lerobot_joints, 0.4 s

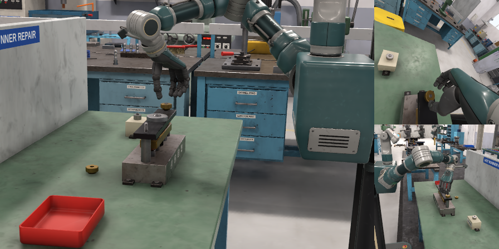R joints 134 37 -131 99 115 -112 168, 463 -243 175, 0 1 -100, -54 -84 -1, 37, tips 15 21 125, 21 73 125, 4 73 126, -13 74 122, -28 76 109. Torso joints 575. Base. Camera 172 1201 450, 15 -96 -24, -99 -16 2
{"j1.pos": 133.7, "j2.pos": 37.0, "j3.pos": -130.9, "j4.pos": 99.0, "j5.pos": 115.1, "j6.pos": -111.7, "j7.pos": 167.5, "grip.pos": 39, "thumb_x.pos": 14.7, "thumb_y.pos": 20.8, "thumb_z.pos": 124.6, "index_x.pos": 20.9, "index_y.pos": 73.1, "index_z.pos": 125.2, "middle_x.pos": 4.4, "middle_y.pos": 73.4, "middle_z.pos": 125.5, "ring_x.pos": -12.6, "ring_y.pos": 73.6, "ring_z.pos": 121.6, "little_x.pos": -27.6, "little_y.pos": 75.7, "little_z.pos": 109.3, "t1.pos": 575.5, "forward.pos": 0.0, "left.pos": 0.0, "turn_left.pos": 0.0}

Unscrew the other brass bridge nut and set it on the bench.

{"j1.pos": 133.1, "j2.pos": 36.8, "j3.pos": -130.9, "j4.pos": 98.6, "j5.pos": 115.4, "j6.pos": -111.7, "j7.pos": 168.3, "grip.pos": 39, "thumb_x.pos": 14.8, "thumb_y.pos": 20.5, "thumb_z.pos": 124.6, "index_x.pos": 20.9, "index_y.pos": 72.8, "index_z.pos": 125.1, "middle_x.pos": 4.4, "middle_y.pos": 73.5, "middle_z.pos": 125.5, "ring_x.pos": -12.5, "ring_y.pos": 73.7, "ring_z.pos": 121.6, "little_x.pos": -27.6, "little_y.pos": 75.8, "little_z.pos": 109.3, "t1.pos": 575.3, "forward.pos": 0.0, "left.pos": 0.0, "turn_left.pos": 0.0}
